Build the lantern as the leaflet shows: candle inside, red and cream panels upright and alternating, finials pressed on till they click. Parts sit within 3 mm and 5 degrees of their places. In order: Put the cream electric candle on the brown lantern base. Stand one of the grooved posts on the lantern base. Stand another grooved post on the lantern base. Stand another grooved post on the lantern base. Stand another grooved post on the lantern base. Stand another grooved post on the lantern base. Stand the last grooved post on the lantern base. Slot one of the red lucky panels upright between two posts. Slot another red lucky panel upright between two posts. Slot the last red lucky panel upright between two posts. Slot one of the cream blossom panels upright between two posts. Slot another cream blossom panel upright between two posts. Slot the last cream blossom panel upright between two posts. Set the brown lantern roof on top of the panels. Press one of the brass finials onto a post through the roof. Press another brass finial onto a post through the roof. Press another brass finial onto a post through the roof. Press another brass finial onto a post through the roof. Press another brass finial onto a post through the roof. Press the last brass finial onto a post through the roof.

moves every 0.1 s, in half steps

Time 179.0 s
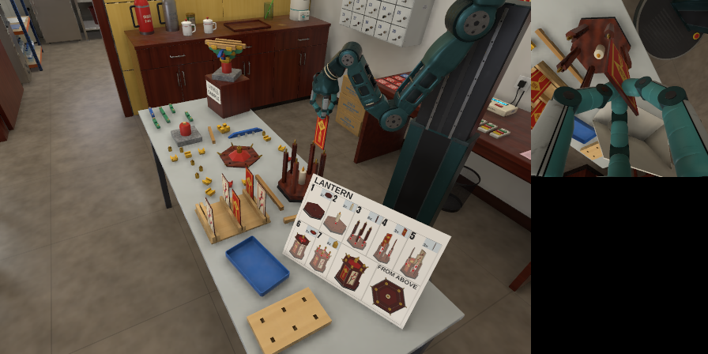C539 R558640517504600502584498445000t500493650i510506652m495503651e615630499

R500514500
hold
hold
hold
R500506500
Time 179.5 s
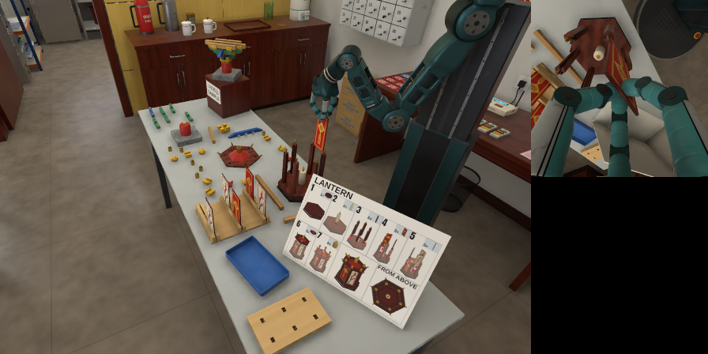C539 R558642517504600502583498445000t500493650i510506652m495503651e617631499

R500512500
R500512500
R500508500
hold
R500502500
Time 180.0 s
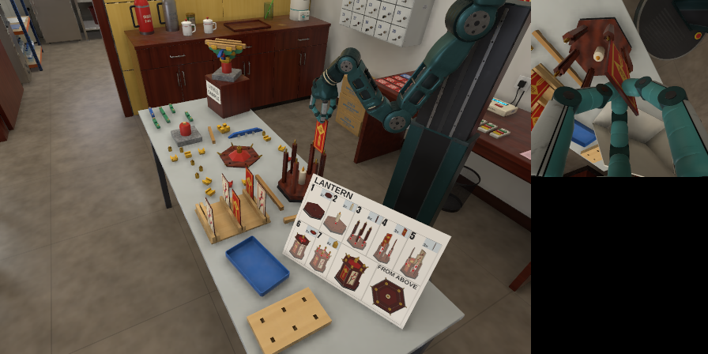C539 R558645517504600502583498445000t500493650i510506652m495503651e618632499

hold
hold
R500512500
R501526498
R503542499
R500552500
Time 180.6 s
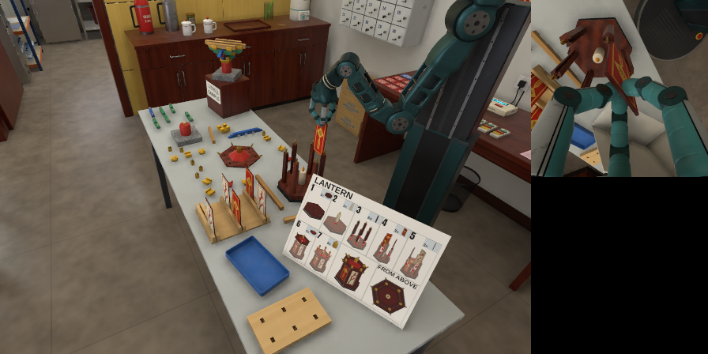C539 R558649517504600502583498445000t500493650i510506652m495503651e621633498

R500562500
R500568500
R500572500
R500572500
R500568500
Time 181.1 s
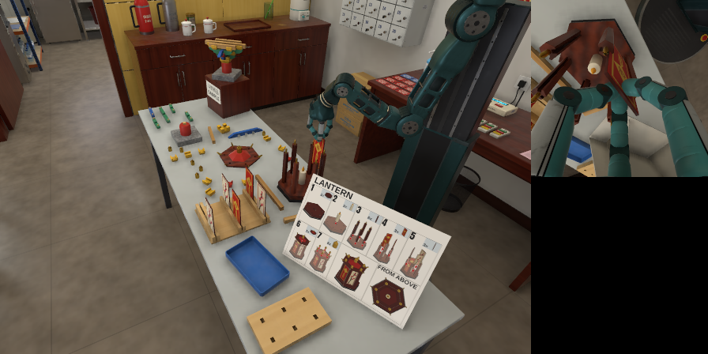C539 R558667517504600502583497445000t500493650i510506652m495503651e630635497

R500562500
R501554498
R500544500
R500532500
R502522501
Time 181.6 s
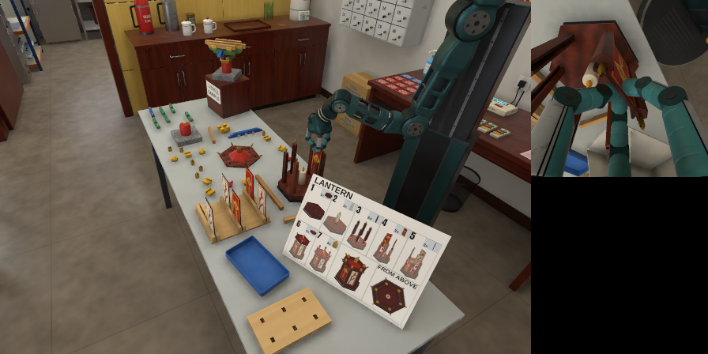C539 R558680517504600502583498445000t500493650i510506652m495503651e634636497

hold
R500504500
hold
hold
R500500500t500516490i475485481m523487482
R500498500t500507495i484491488m513492489
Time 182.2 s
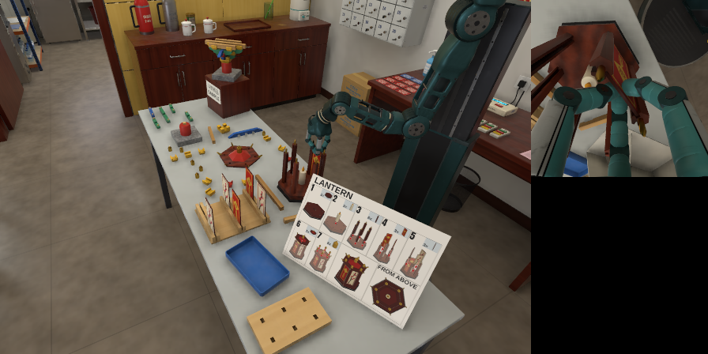C539 R558681517504600502583498445000t500493650i510506652m495503651e635636497

Rt500489500i502501497m494504498
R500494500t500481502i515509500m480512501
R500480500t500481502i518510501m477513502
R500462500t500484502m481511503
R499444502i507504501m492504501
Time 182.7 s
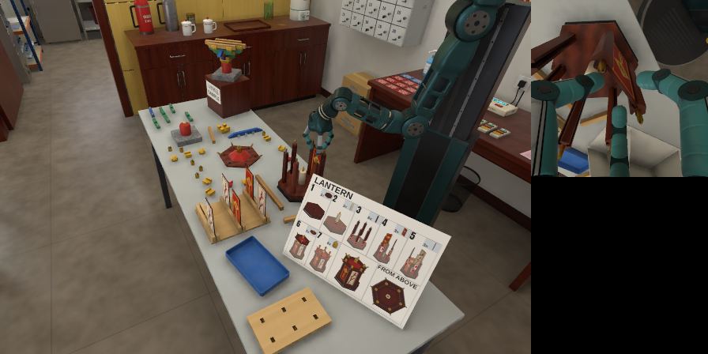C539 R558676517504600502583498445045t500471652i527516652m473516652e634636497

R493436508t500496501
R481446528500504500500m501500500
R466468554499510502500i499500500
R447492585499516502500
R433506609498518503500
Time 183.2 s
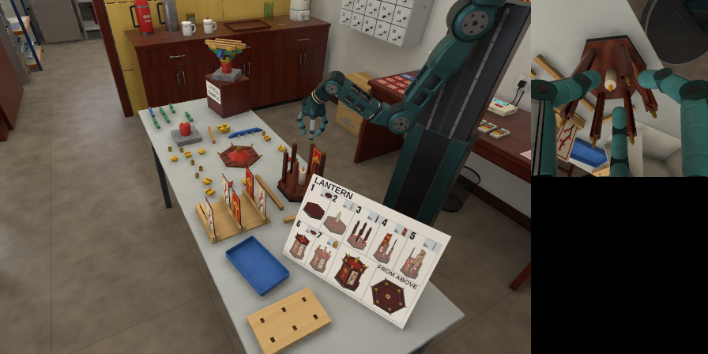C539 R550667530503600501579499438046t500468653i527516652m473516652e623633501

R427518624500520504500
R428524625501518503500
R437526614501516503500
R445522600501514503500
R461516570502510504500
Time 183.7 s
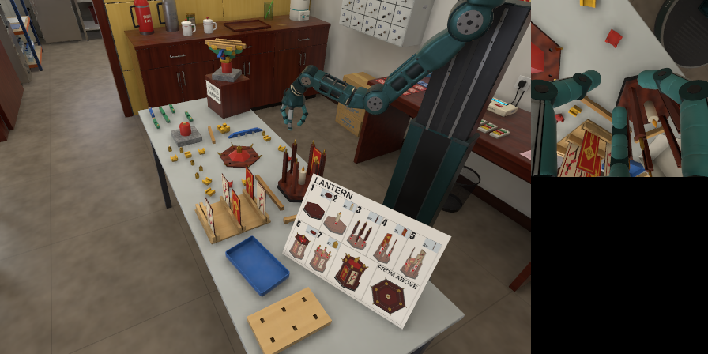C539 R533673559501600499569498428046t500468653i527516652m473516652e605623515

R474508545502506504500
R489504519
hold
hold
R500500500
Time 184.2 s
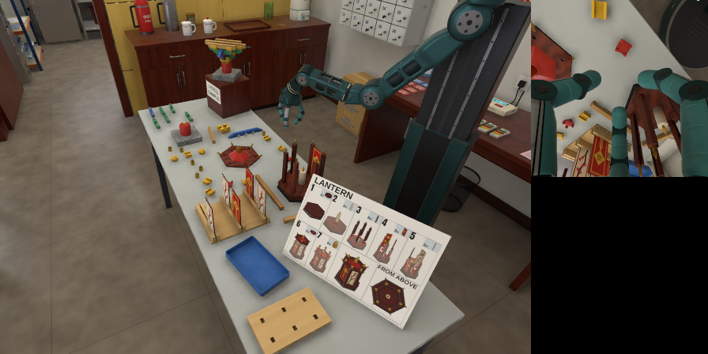C539 R531673563500600500568500426046t500468653i527516652m473516652e601619519

hold
B503500502
B513500510
B528501521
R495502492 B542501532
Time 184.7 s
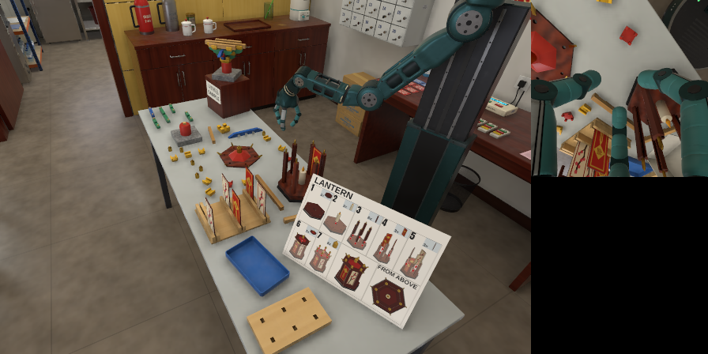C539 R525673554499600499570500429046t500468653i527516652m473516652e598619514

B553502540
R492502487 B561502545
B564503547
B562503545
B556502542
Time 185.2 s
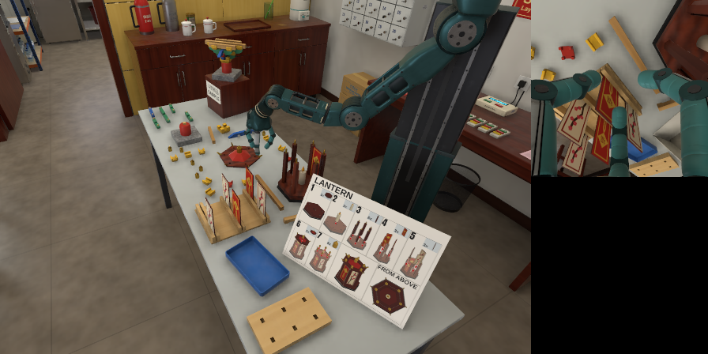C539 R497674507500600500581500441046t500468653i527516652m473516652e577619481

B547502533
B535501526
B521501515
R503498508
hold
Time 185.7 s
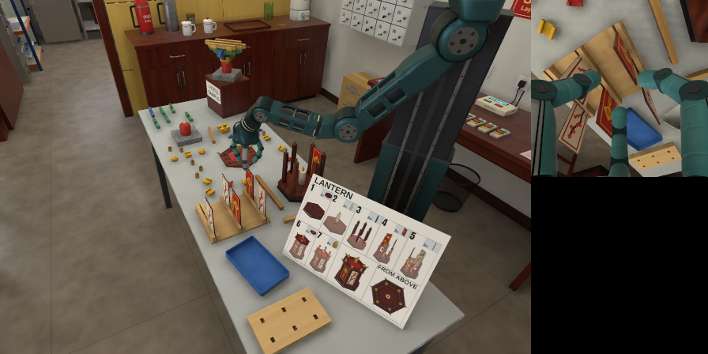C539 R488674487500600501584500446046t500468653i527516652m473516652e568619463

hold
hold
hold
hold
hold
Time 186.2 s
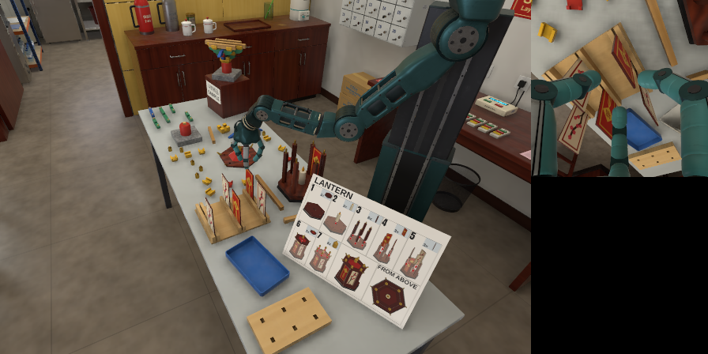C539 R489673488500600500584500446046t500468653i527516652m473516652e568619464

hold
hold
hold
hold
R501512499t500505500i496498500m503498500
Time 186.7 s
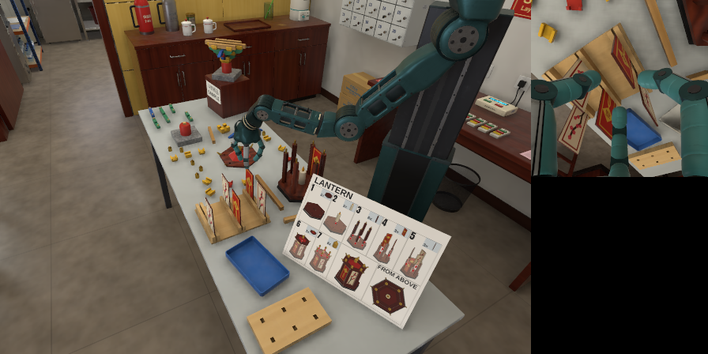C539 R489673488500600500584500446046t500469653i527516652m473516652e568619464

R506526500500498500500t500506500m504498500
R507546501t500506500i496498500m504498500
R504558501t500506500i496498500m504498500
R503554500t500506500i496498500m504498500
R500536500t500506500i496498500m504498500
